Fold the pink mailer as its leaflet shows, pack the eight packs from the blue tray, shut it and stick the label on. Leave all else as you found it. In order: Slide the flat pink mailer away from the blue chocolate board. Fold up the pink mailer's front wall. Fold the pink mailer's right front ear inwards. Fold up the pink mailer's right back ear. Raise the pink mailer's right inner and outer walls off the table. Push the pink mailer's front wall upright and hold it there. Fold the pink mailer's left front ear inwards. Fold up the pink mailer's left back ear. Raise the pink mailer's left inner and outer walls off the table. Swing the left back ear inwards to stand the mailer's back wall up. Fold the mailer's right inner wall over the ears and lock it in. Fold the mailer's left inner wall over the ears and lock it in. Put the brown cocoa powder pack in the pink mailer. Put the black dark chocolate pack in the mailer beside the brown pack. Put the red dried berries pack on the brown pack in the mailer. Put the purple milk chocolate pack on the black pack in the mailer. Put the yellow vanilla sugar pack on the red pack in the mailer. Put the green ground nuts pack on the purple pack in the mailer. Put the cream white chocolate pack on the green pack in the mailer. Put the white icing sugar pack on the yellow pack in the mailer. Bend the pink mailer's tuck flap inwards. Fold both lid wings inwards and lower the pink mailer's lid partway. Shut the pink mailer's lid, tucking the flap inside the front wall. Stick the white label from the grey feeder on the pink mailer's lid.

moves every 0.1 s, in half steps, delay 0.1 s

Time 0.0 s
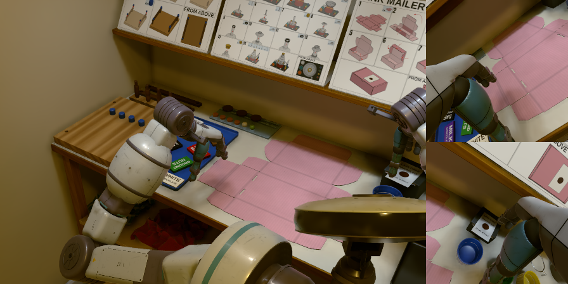C536 R634704514499600499564501577119t521486652i530630654m506630655e678711419 L497724537500600500437500423119t521513652i530370654m506370654e418747463

hold
B499501500
B496504501
B492508502
B488513503
B483517505
B480521506
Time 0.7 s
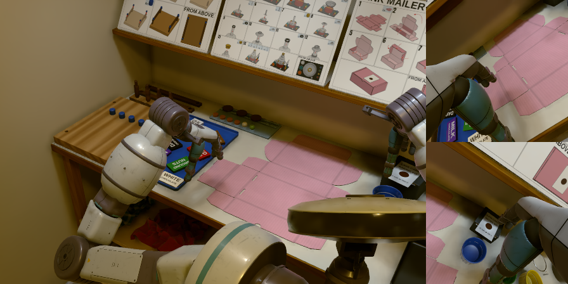C536 R629704514499600499563501578119t521486652i530630654m506630655e673711419 L493724536500600500437500422119t521513652i530370654m506370654e413746462

B477524506
B474527506
B470529507
B468532509
B466534509
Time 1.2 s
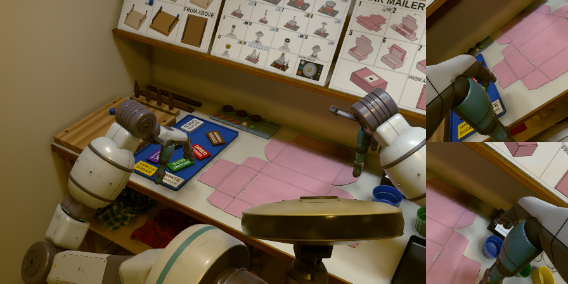C536 R606704515499600499561501579119t521486652i530630654m506630655e653711421 L469724534500600500439500421119t521513652i530370654m506370654e392747457

B465536509
B463537510
B463538510
B462538510
B462538510
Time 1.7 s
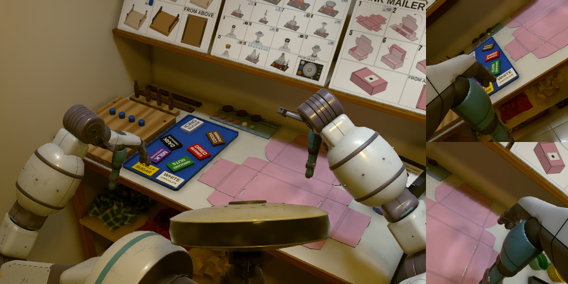C536 R573704515499600499558501581119t521486652i530630654m506630655e623711422 L435724528500600500442500419119t521513652i530370654m506370654e361747449

B463537510
B465536509
B466534509
B468532508
B470530508
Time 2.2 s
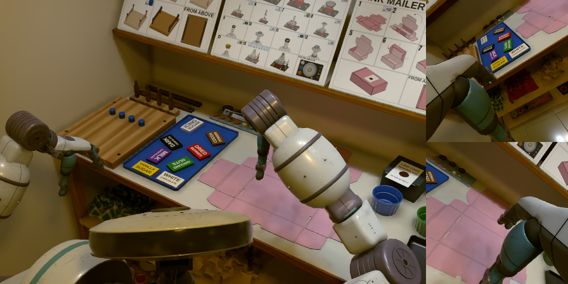C536 R539704513500600499555501583119t521486652i530630654m506630655e593711423 L401724522500600500445500417119t521513652i530370654m506370654e330747440

B473528507
B476525506
B480521505
B483517505
B487513504
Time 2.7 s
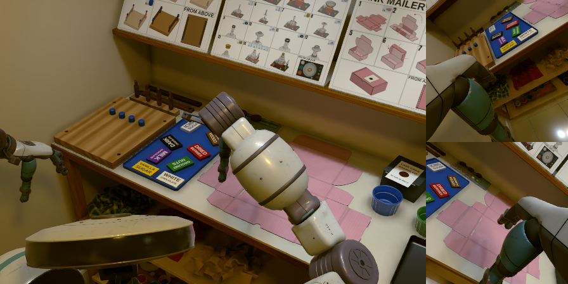C536 R516703511500600499553501585119t521486652i530630654m506630655e571711422 L378724517500600500447500415119t521513652i530370654m506370654e308747433

B491509502
B495505501
hold
hold
hold
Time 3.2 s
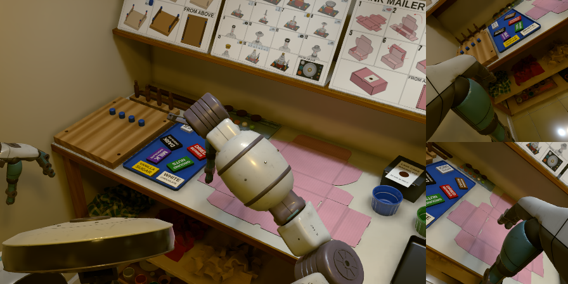C536 R508703510500600499553501585119t521486652i530630654m506630655e564711422 L369724515500600500447500415119t521513652i530370654m506370654e301747431

hold
hold
hold
Li499500500m500506500
Li496500500m500535495
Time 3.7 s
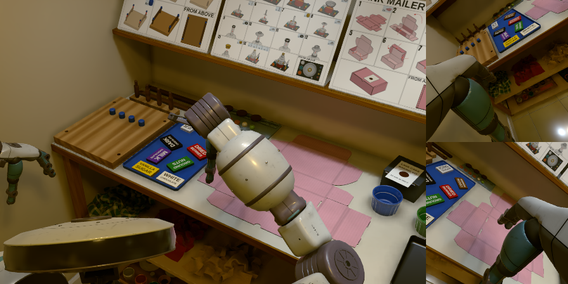C536 R508704511499600499553501585119t521486652i530630654m506630655e564711422 L370724515500600500447500415119t521513652i530370654m506370654e301747431

Li494500499m501565470
Li493500499m502561449
Lm503535448
hold
hold
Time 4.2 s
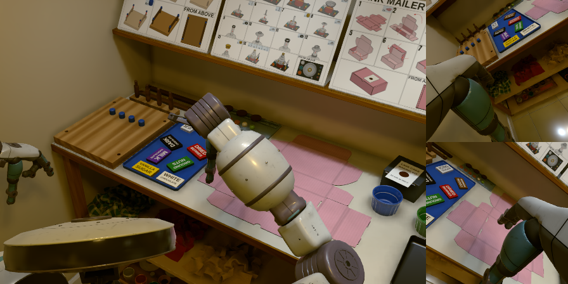C536 R508704511499600499553501585119t521486652i530630654m506630655e564711422 L370724515500600500447500415088t521514652i523371653m507440613e301747431

Lm500501497
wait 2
Lm500500499
Ri498500500m500488500
Ri495500500m500458491
Ri493500499m501433464
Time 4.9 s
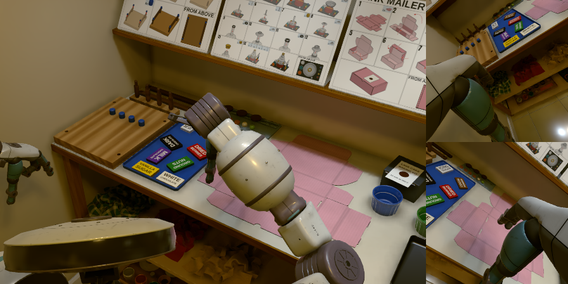C536 R508704511499600499553501585119t521486652i529630654m506627655e564711422 L370724515500600500447500415086t521514652i521371653m508445593e301747431

Ri494500499m503443446
Rm501471456
Rm501492476
Rm501498490
hold
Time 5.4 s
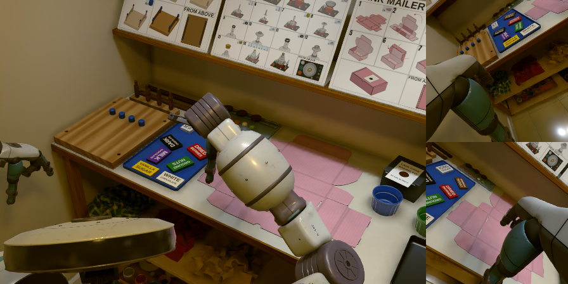C536 R508704510499600499553501585086t521486652i522629653m508555600e564711422 L370724515500600500447500415086t521514652i521371653m508445593e301747431

hold
R504500502i500498501m500500499 L504500505503500499500i500503501
R527502509t500504501i500489502e524476483 L528500524514500491500t500496501i500511502
R551504515t500507502i500486502e550450465 L554500544524502483500t500493502i500514502
R567502519499502502500t500509501i500486501e555440459 L567498553531502480500t500491501i500513501
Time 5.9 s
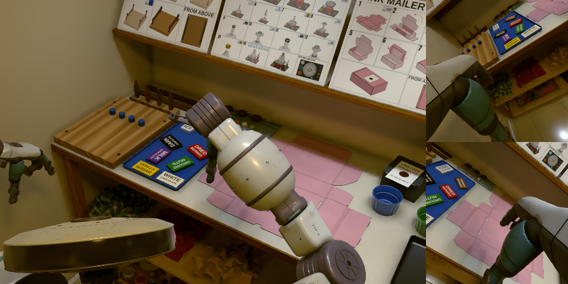C536 R510704511500600499552501585082t521487652i522625654m509554593e566710421 L372724517503600504447505415082t521513652i522375654m508445593e302748431

R569504520t500510501i500489500e548446459 L569500554533502479500t500490500i500511500
R564502519499500502500t500511500i500490500e535466466 L568502555536502478500t500489500i500510500
R562502519499500502500t500510499i500490494e524488474 L567502557536502478500t500490500i500510495
R564504519t500509500i501490489 L570504556534502477500t500490500i501510489
R566506520t500508499i502491484 L570504556534502477500t500491499i502510485
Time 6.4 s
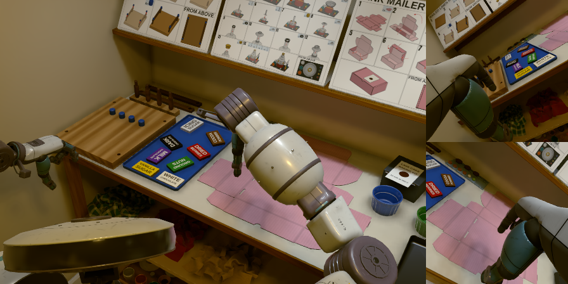C536 R527705516499600498553503585055t522504654i522604653m509554593e577699412 L391723533521592532450538422056t522497653i522396654m508446593e309757432

R564504519499502502500t500509495i502491486 L573504555534500477500t500490493i502509486
R564502519t501511488i501496492 L574502554531500480500t501489486i501504492e561560513
R564502519t502511482i501497497 L578502554523502485500t502489482i501503496e559546530
R564504519t501509485 L585502553517502489500t501495490
R562504519500500500500t501503492 L592502549t501496493
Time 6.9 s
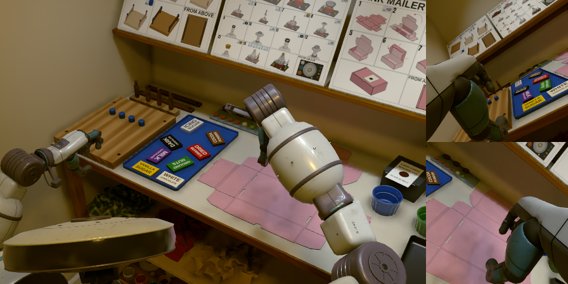C536 R544706522498600496554504584032t523520642i525591635m509554593e580699408 L411723549536576554458565436031t523479640i524409635m508446593e322770436

R562504519t500501500 L598500546503500499500t500501501
R562504519500502500500i500497499m500500499e506492492 L601498545496500503500t500498501i500504499m500500498
R564504519t500500499i500499500m499500500e505490494 L601498545496500503500t500499498i500500501m500500501e578494580
R562504519t500499500m499500500e505494496 L602498543496500503500t500499498i500501500m500500501
R562508519500500500500t500502499i500499500m500500499e503496499 L603500544494500504500t500496497i500503499m500500498
